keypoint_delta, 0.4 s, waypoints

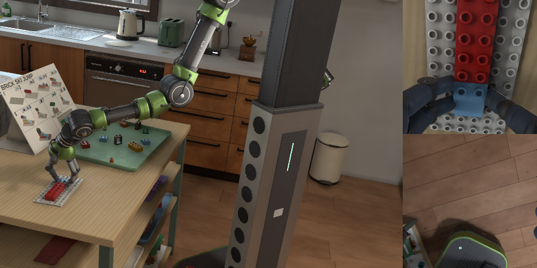R 611 716 2171, 3 100 7, 92 0 -39, 126, tips 0 -75 146, 12 74 147, -12 74 147. L -396 786 1369, 4 100 2, -99 3 15, 25, tips 0 22 144, 12 -21 146, -12 -21 146. Base. Camera 814, 4 38 93, 99 -12 0

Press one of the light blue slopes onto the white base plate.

R499500500501499500501499500 L502506501515500498486500502t500479491i500518493m500519493 B500500500
